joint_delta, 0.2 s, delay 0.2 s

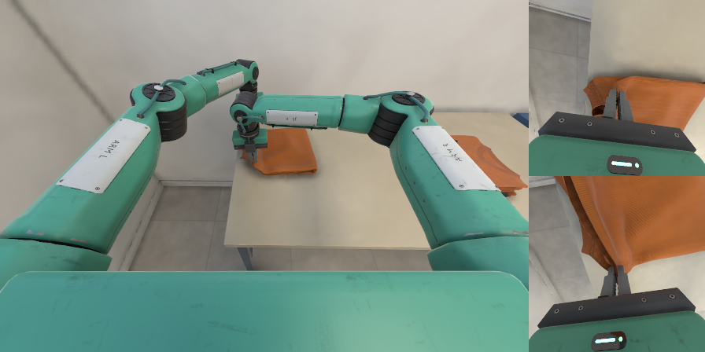R joints 88 10 -96 86 -93 88 -105, 580 40 87, 0 -7 -100, 2 -100 7, 5. L joints 91 -1 -109 29 111 -79 29, 806 51 91, 0 -7 -100, 1 -100 7, 5. Torso joints 593. Base. Head 0 53. Camera 132 0 576, 60 0 -80, 0 -100 0

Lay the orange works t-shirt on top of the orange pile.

R482478488489485486514499 L492539499563486526521499 B500500500 E500500
